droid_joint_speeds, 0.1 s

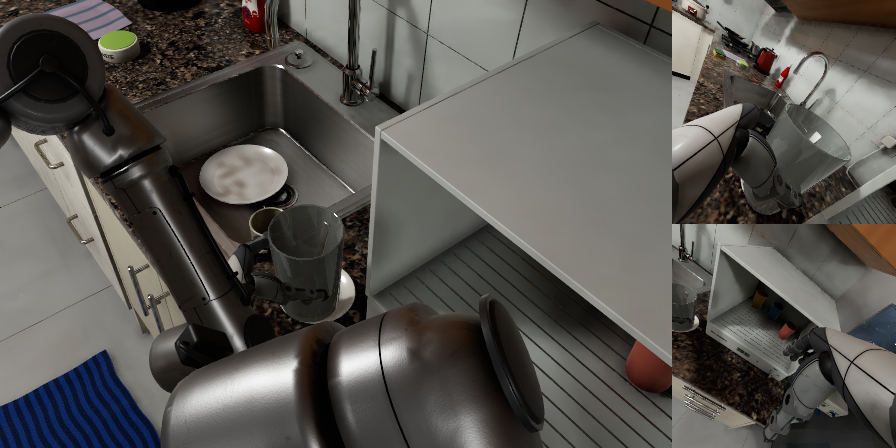R joints 76 65 -34 117 -106 103 -119, 536 -191 381, 0 0 -100, 100 0 0, 104, tips 9 -10 133, 25 112 135, 7 113 135, -11 113 131. L joints 99 30 -122 102 -144 92 40, 695 179 131, 91 -13 -39, -14 -99 1, 86, tips 10 1 134, 25 -102 136, 6 -101 135, -11 -99 131. Torso joints 823. Camera 372 -317 842, 42 54 -73, 80 -61 0

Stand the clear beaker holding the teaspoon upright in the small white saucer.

[0.00, 0.00, 0.00, 0.01, 0.00, 0.00, 0.00, 0.00, 0.000, 0.000, 0.000, 0.000, 0.000, 0.000, 0.000, 0.000, 0.000, 0.000, 0.000, 0.000, -0.08, 0.06, -0.06, -0.25, -0.11, -0.24, -0.09, 0.31, 0.000, 0.000, 0.000, 0.000, 0.000, 0.000, 0.000, 0.000, 0.000, 0.000, 0.000, 0.000, 0.000]
